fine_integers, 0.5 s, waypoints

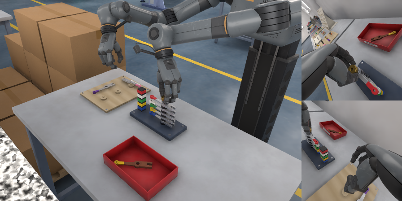R 636 -274 161, -22 24 -94, 86 50 -7, 22, tips 17 20 107, 26 73 109, 6 44 75, -13 40 67. L 604 -6 134, 2 -1 -100, -25 -97 0, 21, tips 17 -28 123, 25 -67 124, 6 -65 124, -13 -40 64. Base. Camera 1130 561 619, -53 -65 -55, -78 62 2
63616,-27440,16129,-14189,-24367,-1461,2192,1716,1982,10743,2634,7292,10947,560,4357,7460,-1310,4024,6683,60430,-597,13388,31102,-3952,265,2134,1695,-2815,12305,2531,-6661,12438,560,-6536,12418,-1315,-4007,6391,0,0,0

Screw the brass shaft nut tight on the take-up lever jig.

63666,-27472,16080,-14193,-24363,-1450,2197,1725,1990,10736,2649,7296,10943,560,4348,7416,-1322,4004,6636,60342,-518,13391,24101,-20113,178,613,1795,-4414,11805,2435,-5814,12245,560,-5489,12153,-1319,-4011,5905,7,0,0
